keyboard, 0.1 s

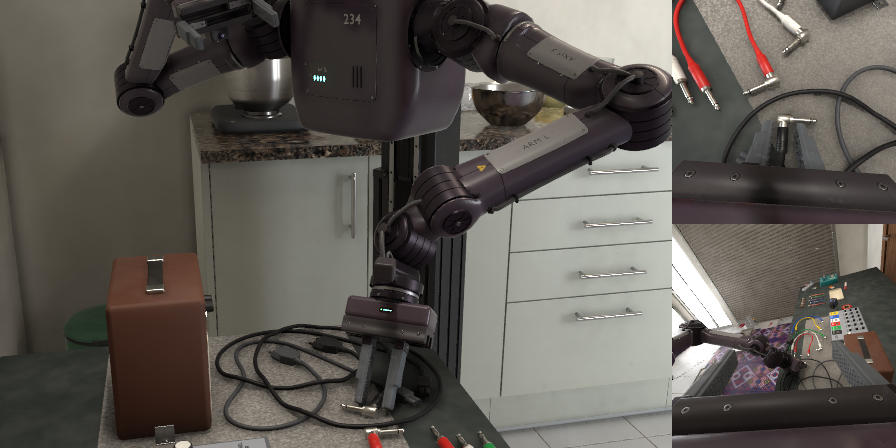R -148 54 1201, 47 27 -84, -88 25 -41, 110. L 47 488 890, -21 82 -53, -93 1 37, 25. Camera 505, 0 28 96, 100 0 0

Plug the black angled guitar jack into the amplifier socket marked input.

L> x25
